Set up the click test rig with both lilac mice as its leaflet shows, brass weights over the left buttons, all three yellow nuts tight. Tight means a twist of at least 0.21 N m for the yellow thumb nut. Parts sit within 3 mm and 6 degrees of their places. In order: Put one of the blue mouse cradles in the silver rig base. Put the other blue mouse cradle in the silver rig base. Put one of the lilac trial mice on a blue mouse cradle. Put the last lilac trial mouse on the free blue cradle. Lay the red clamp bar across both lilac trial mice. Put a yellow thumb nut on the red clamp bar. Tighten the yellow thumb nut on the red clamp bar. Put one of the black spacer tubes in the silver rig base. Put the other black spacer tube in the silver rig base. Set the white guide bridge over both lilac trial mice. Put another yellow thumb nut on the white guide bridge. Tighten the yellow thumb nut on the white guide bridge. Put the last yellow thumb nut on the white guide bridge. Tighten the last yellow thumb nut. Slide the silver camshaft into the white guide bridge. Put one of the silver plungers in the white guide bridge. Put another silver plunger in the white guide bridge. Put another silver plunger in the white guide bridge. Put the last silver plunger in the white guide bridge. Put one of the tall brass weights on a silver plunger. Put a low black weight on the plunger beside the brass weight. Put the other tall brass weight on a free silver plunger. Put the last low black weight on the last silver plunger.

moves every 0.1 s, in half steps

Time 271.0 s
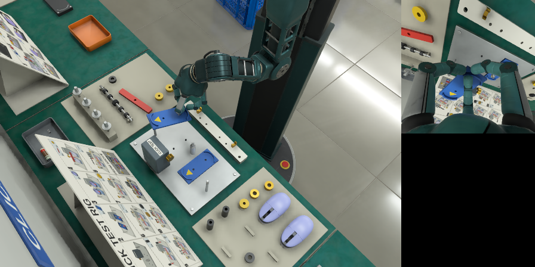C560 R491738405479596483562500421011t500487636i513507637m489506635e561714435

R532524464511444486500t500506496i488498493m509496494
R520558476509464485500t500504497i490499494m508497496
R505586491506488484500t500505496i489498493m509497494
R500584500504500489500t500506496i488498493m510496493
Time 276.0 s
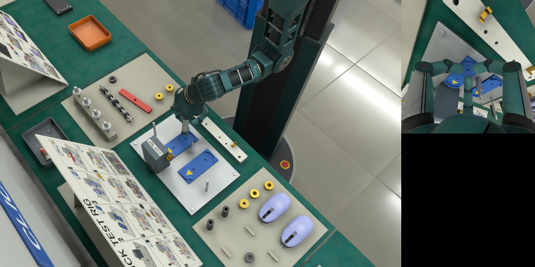C560 R494752400497599489576496435021t500482636i516509637m484509637e560706436

R500462500e500458500
R500478500e500466500
hold
hold
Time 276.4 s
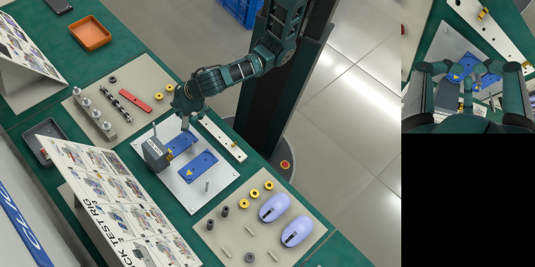C560 R494749400497599489576496435021t500482636i516509637m484509637e561699436

R500500500
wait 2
Rt500497503i502501502m498501502
Rt500484512i514508511m486508512
Rt500460518i534520518m466520518
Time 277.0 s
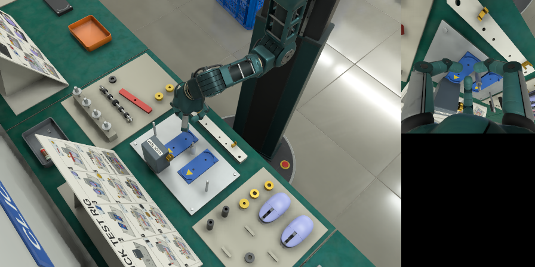C560 R494749400497599489576496435030t500476641i520512641m480512641e561699436

Rt500449513i548528513m452528513
Rt500454503i542524503m458524503
Rt500472498
hold
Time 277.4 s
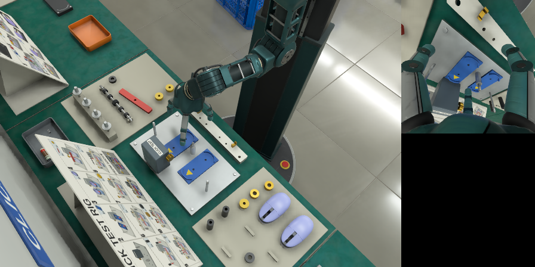C560 R494749400497599489576496435145t500419654i570540654m430540654e561699436

hold
hold
R514500487500498500500t500511500i496497500m504497500
R529498472500496500500t500513500i491495500m509495500
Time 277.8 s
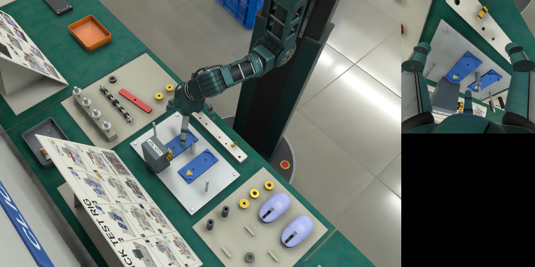C560 R496749399497599489577496436148t500418653i571541653m429541653e561699436

R544498457502494499500t500511500i490494500m510494500
R558498444501492497500t500507499i491495499m509495499
R570496435499488498500t500505499i491495499m509495499
R577496427499486498500t500504500i490494500m510495500
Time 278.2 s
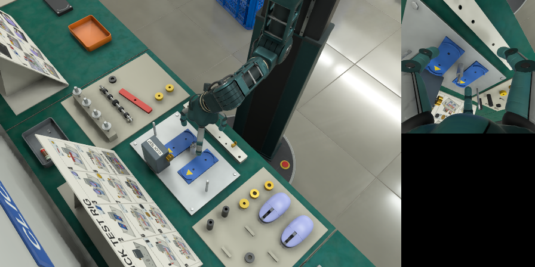C560 R508748387498599490581496441119t500432652i558534652m442534652e558699438

R578496424497484499500t500505500i489494500m511494500
R578496424496482500500t500507500i489494500m511494500
R581496425493482499500t500508500i490494500m510494500
R580496424491482500500t500508500i496497500m504497500
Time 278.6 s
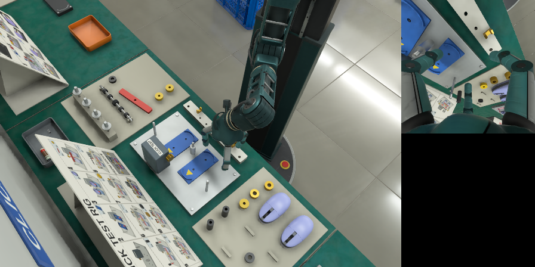C560 R525747371498599487587496451094t500440653i546526652m454526652e554700434

R580496424488482499500t500508500i496497500m504497500
R578496424488482497500t500509500
R578496424491480495500t500497500i498499500m502499500
R580496424493480494500t500503500i492496499m508495499
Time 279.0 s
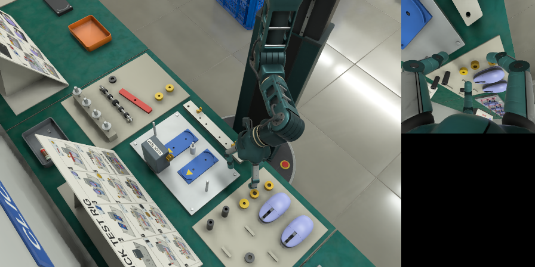C560 R542746354501598480593492465083t500448653i542524652m458524652e553700424

R580496424496482495500i499500500m501500500
R578496424500482496500
R578496424505482496500t500504500
R578496424509484496500
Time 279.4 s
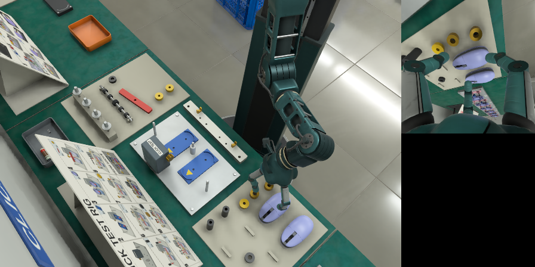C560 R560746338506598481597490478079t500451653i541523652m459523652e558697408

R576498425517486499500
R573500427522488501500
R561508439523490503500
R546516456520494502500
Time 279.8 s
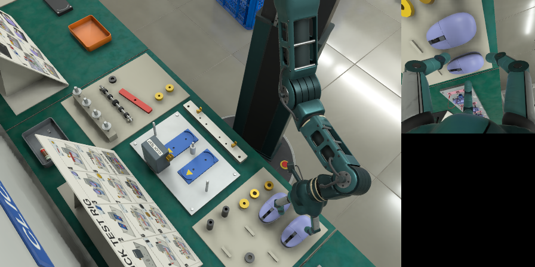C560 R575746323506600497599494485078t500453653i541524652m459524652e568685384

R525518476513498501500
R509516492507498501500
hold
hold
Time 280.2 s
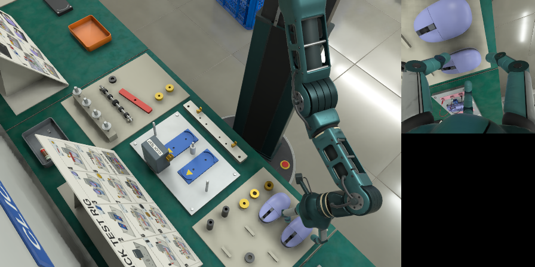C560 R579749320505600504599496487078t500453653i541524652m459524652e572678376

hold
R500502500
hold
hold
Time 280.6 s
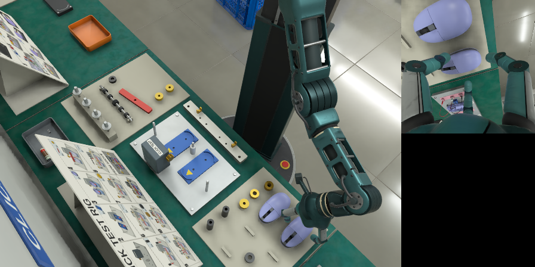C560 R579750320505600504599496487078t500453653i541524652m459524652e572678376

hold
R501512502500502500500
R501528502
R501536502
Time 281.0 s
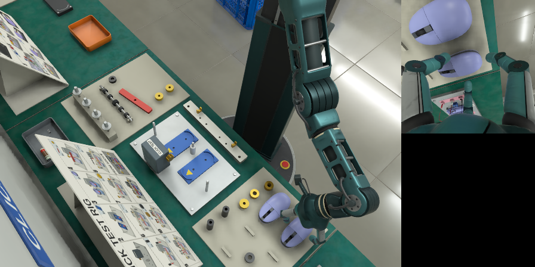C560 R579754320505600504599496486078t500453653i541524652m459524652e572677375

R502538499
R502532499
R500524500
R498514501
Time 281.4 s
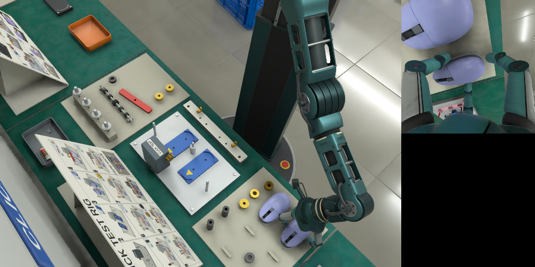C560 R579760320505600504599496486078t500453653i541524652m459524652e574673371

R498506501
hold
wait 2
Rt500505500i496498500m504498500
R500500500
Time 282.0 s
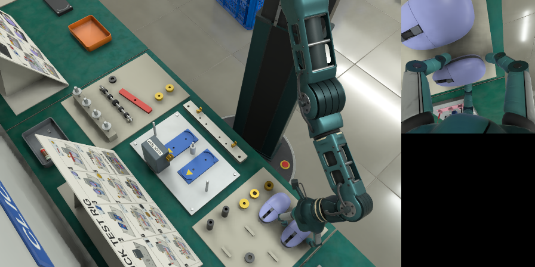C560 R579760320505600504599496486074t500455653i539523652m461523652e574673371

Rt500505500i496498500m504498500
Rt500505500i496498500m504498500
Rt500501500i496498500m504498500
Rt500503499
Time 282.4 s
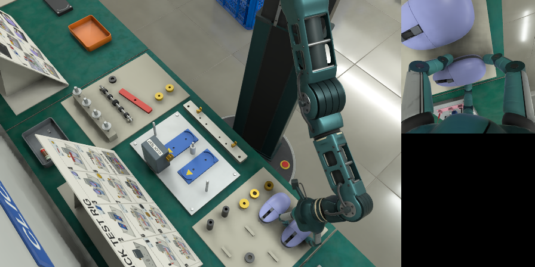C560 R579760320505600504599496486067t500458653i536521652m463521653e574673371

Rt500509498i490494498m511493498
Rt500516496i483490495m518489494
R500498500t500517496i481489494m521488493
R500496500i483490494
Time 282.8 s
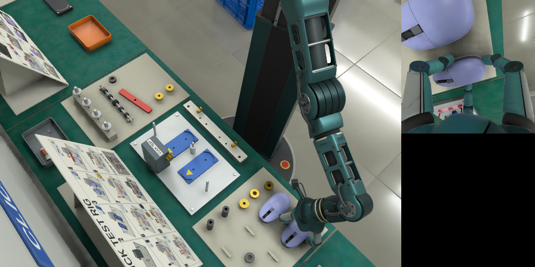C560 R579760320505600504599496486063t500460652i533519652m464521652e574673371

R500490500t500515496
R500482500t500514496i484491495m519489494
R500472500
R499466503
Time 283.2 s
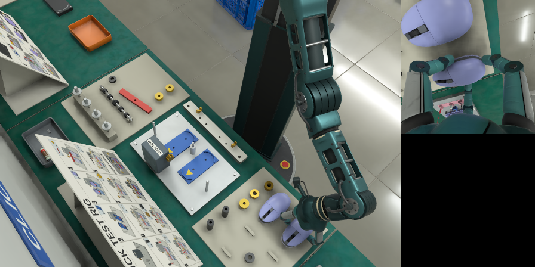C560 R579756320505600504599496486063t500461652i533519652m464521652e573676374

R500466500
R500474500
R500482500
Ri485492495
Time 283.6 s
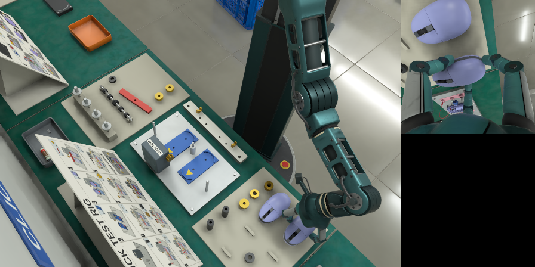C560 R579751320505600504599496486063t500461652i533519652m464521652e572678376

hold
hold
R500494500
R500480500e502482499
R500464500e502462499
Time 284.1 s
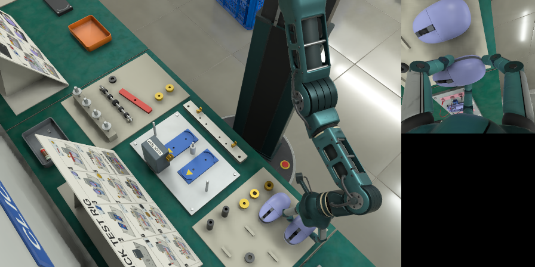C560 R579749320505600504599496486063t500461652i533519652m464521652e572677376

R500452500e500454500
R499450503i484493495m519488494e501458502
R499452503i484493495m519488494e501458502
R500462500i484493495m519488494e501454497
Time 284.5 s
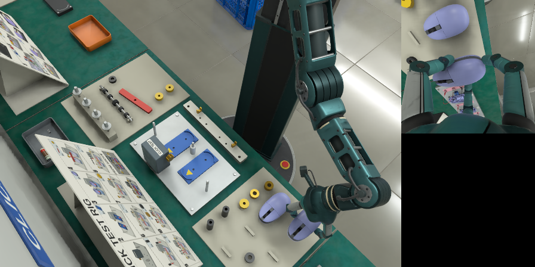C560 R579738320505600504599496486063t500461652i533519652m464521652e572667376

R500478500i484493495m519488494e503464497
Ri484493495m519488494e501486497
R500500500i484493495m518488494
Ri484493495m518488494
